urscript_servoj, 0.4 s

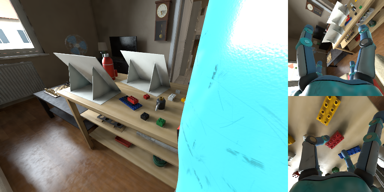R joints -56 38 32 131 55 -88 -92, 50 -522 63, -4 1 -100, 14 99 0, 47, tips 0 -30 123, 95 0 110, 0 30 123, -92 0 112. L joints 26 48 17 101 -60 92 -150, 420 310 407, 13 -96 -26, -96 -7 -26, 126, tips 0 73 123, 73 0 123, 0 -73 123, -73 0 123. Torso joints 482. Base. Head -60 30. Camera 122 -78 340, 44 -75 -50, -86 -51 0
servoj([-0.9782, 0.6610, 0.5553, 2.2896, 0.9528, -1.5351, -1.5989]) # right
rq_move(160) # right
set_thumb([0.000, -0.030, 0.123]) # right
set_index([0.095, 0.000, 0.110]) # right
set_middle([0.000, 0.030, 0.123]) # right
set_ring([-0.092, 0.000, 0.112]) # right
servoj([0.4574, 0.8423, 0.3036, 1.7548, -1.0426, 1.6026, -2.6170]) # left
rq_move(0) # left
set_thumb([0.000, 0.073, 0.123]) # left
set_index([0.073, 0.000, 0.123]) # left
set_middle([0.000, -0.073, 0.123]) # left
set_ring([-0.073, 0.000, 0.123]) # left
set_torso([0.482])
set_base([0.000, 0.000, 0.0000])
set_head([-1.0412, 0.5280])

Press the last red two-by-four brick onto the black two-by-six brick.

servoj([-0.9668, 0.6615, 0.5284, 2.2755, 0.9317, -1.5221, -1.6032]) # right
set_thumb([0.000, -0.031, 0.123]) # right
set_index([0.097, 0.000, 0.108]) # right
set_ring([-0.096, 0.000, 0.108]) # right
set_head([-1.0395, 0.5276])
